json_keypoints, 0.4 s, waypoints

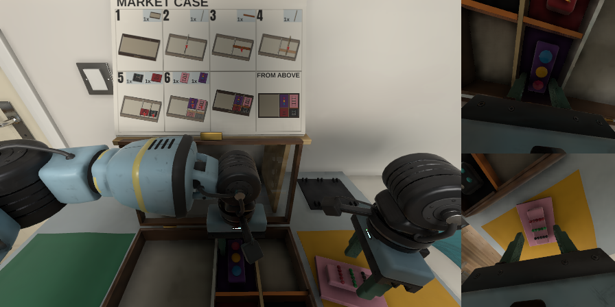R 389 -240 66, 0 1 -100, 97 -26 0, 60. L 450 -11 30, -2 0 -100, -2 100 0, 45. Base. Head 0 32. Camera 236 0 421, 85 0 -53, 0 -100 0
{"right": {"points": [388.6, -240.5, 185.7, 350.4, -229.6, 65.6, 427.5, -250.0, 65.7]}, "left": {"points": [452.6, -10.9, 150.2, 449.0, 21.6, 30.3, 450.3, -43.2, 30.2]}, "base": [0.0, 0.0, 0.000], "head": [0.000, 0.560]}

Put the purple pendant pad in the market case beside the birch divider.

{"right": {"points": [389.6, -243.0, 149.7, 351.4, -231.7, 29.7, 428.4, -252.7, 29.8]}, "left": {"points": [452.7, -11.0, 150.2, 449.1, 21.5, 30.3, 450.4, -43.2, 30.2]}, "base": [-0.1, 0.0, 0.000], "head": [-0.001, 0.561]}
